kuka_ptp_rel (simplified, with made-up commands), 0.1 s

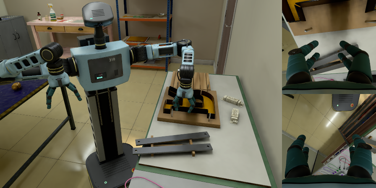R joints 128 73 -95 124 -62 109 146, 337 -270 316, 0 0 -100, 0 100 0, 112, tips 19 -66 131, 19 66 131, -19 66 131, -19 -66 131. L joints 107 70 -108 110 -86 86 82, 442 316 143, 0 0 -100, 74 68 0, 51, tips 19 34 131, 19 -34 131, -19 -34 131, -19 33 131. Torso joints 691. Base. Camera 1204 -296 794, -78 37 -50, 44 90 -3

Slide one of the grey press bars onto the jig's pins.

L: PTP_REL {A1 -0.55, A2 -2.14, A3 0.47, A4 -1.18, A5 0.25, A6 -0.47, A7 -3.18}
L: GRIP(52.0)
